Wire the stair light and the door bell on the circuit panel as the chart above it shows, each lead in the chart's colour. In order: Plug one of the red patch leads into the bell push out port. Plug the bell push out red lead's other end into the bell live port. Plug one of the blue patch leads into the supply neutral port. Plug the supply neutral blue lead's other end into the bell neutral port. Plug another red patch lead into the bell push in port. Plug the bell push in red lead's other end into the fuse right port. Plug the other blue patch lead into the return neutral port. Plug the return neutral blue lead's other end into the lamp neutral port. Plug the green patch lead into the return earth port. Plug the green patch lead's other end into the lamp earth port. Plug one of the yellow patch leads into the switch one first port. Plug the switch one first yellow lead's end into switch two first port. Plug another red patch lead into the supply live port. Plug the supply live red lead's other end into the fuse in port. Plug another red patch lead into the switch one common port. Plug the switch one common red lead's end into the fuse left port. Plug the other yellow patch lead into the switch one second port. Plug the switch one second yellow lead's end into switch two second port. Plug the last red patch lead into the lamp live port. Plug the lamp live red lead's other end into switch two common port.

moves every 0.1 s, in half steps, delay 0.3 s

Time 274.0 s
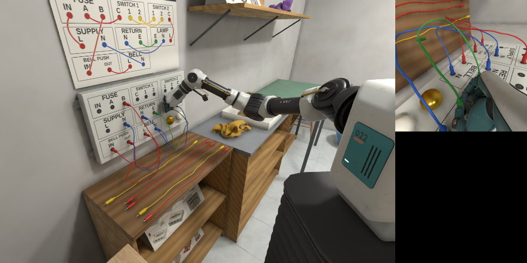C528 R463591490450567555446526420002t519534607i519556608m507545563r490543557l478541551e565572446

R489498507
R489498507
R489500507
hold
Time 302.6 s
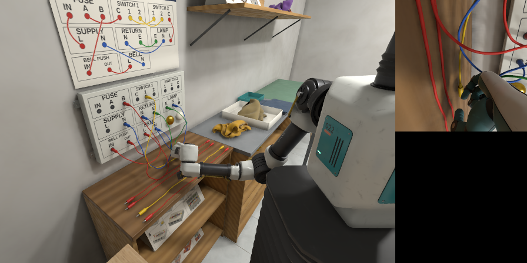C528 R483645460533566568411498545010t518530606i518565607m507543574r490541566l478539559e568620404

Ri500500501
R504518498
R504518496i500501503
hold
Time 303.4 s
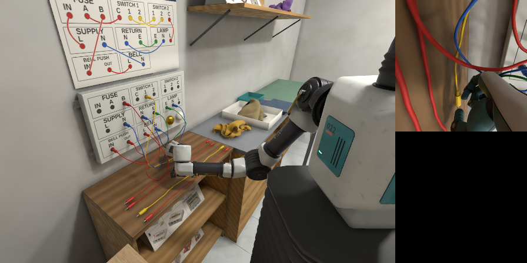C528 R477646465532564570411495545009t518530606i518564606m507543574r490541566l478539559e560617406

R489494507500520498500
R485498504500522500500i500500499
R492506499500514500500i501499498
R500510498500506500500
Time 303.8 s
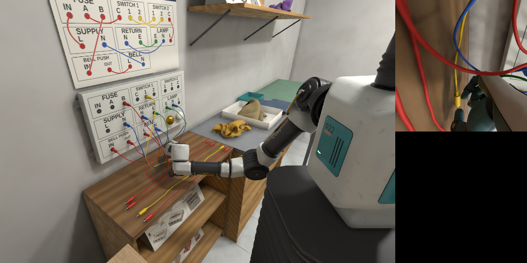C528 R476645466536564568413497550010t518530606i517566610m507543574r490541566l478539559e559616405

R504510498i500499499
R502506500
hold
hold
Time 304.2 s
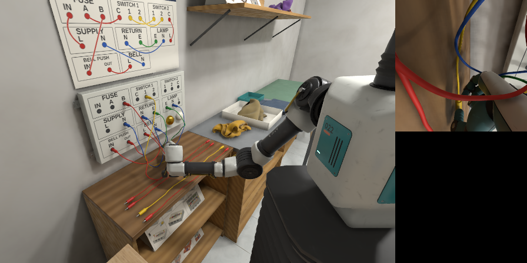C528 R475647466542564564418497557010t518530606i518565609m507543574r490541566l478539559e552613404

hold
R502498498t501504501i501494500
hold
Rt501504500
Rt501503500i501494500
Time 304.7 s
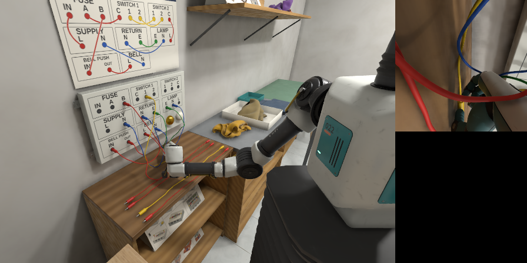C528 R474648466542564564418497557010t517530606i517565608m507543574r490541566l478539559e552613404

hold
Rt500499500i500498499
Rt501503498i501495497m500500499r500500499l501500499
Rt501506497i501493496m500500497r500500497l501500497
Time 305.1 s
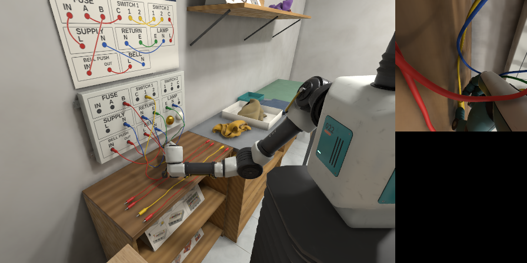C528 R474648466542564564418496557003t517533607i518559609m507543574r490541566l478539559e552613404

R507492495
R511480491500494500500t501506497m500500497r500500497
R522474482500488500500t501506497m500500497r500500497l500500498
R540474472498482500500t501504498i501496498m500500497l500500498
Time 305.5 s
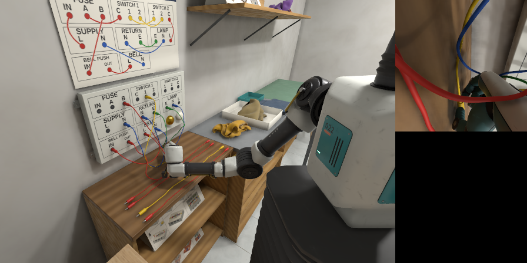C528 R474648466542564564418496557002t517533606i519557608m507543573r490540565l479539558e552613404

R553482462496482500500t501503498m500500497r500500497l500501498
R559488459494486499500m500500497r500501498
R562492457490492499500t500504498m500501498r500501498l500501499
R561490459486494498500t500505498i501495498m500501498r500501498l500501499
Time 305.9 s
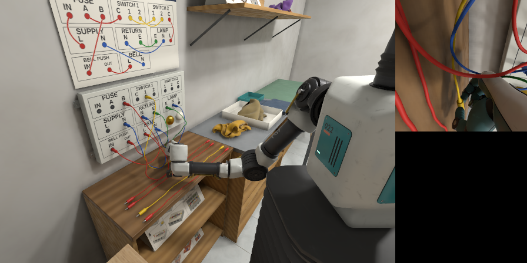C528 R478645463537565566414497551002t517533607i519556608m507544569r490540561l479540555e559617404

R559486461484496498500t500506497i501494497m500501498r500501498l500501498
R559482461484498498500m500501498r500501498
R555478464486498498500t501507496i501493496m500500498
R544474469486500498500r500501498l500500499
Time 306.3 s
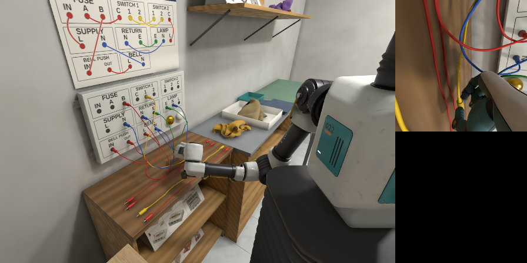C528 R490643455532569565410500544002t518533607i519556608m507544566r490541559l478541553e574621403

R529476479490500497500
R513486489
Rt500505498i501495498
Rt500503498i500496498m500500501r499500501l501500501
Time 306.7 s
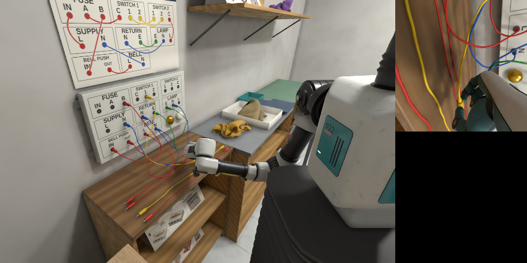C528 R501640447531575558409505542002t518533607i519556608m507545563r490542557l478542552e583622403

Rm500500502r500500502
R500496498m500500503l501499502
Rr500499502
hold
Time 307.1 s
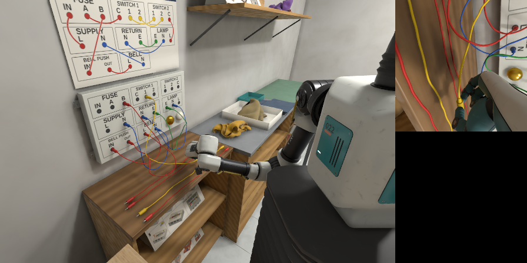C528 R503638446532576556410507542002t518533607i519556608m507545563r490543556l478542551e584622403

hold
hold
hold
hold
